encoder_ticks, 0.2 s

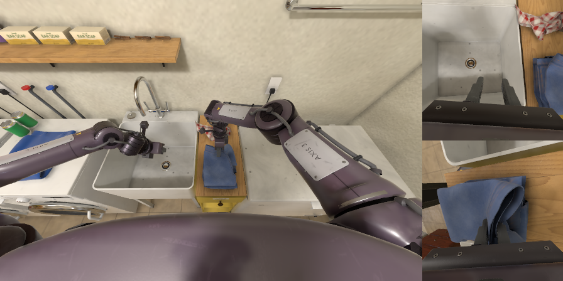R joints 79 -8 -131 39 -65 37 53, 501 -39 957, -32 1 -95, 95 -1 -32, 14. L joints 59 70 -83 116 -48 -29 115, 472 253 1047, 41 -10 -91, -13 -99 5, 36. Torso joints 944. Base. Head 0 56. Camera 128 3 1642, 56 0 -83, 0 -100 0
2945,1958,552,2493,1303,2468,2655,14,2714,2845,1107,3368,1497,1714,3356,36,944,0,0,2048,2048,2685

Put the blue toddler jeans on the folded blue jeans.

2892,1894,457,2367,1321,2562,2625,8,2714,2845,1107,3369,1497,1714,3357,36,944,0,0,2048,2048,2685
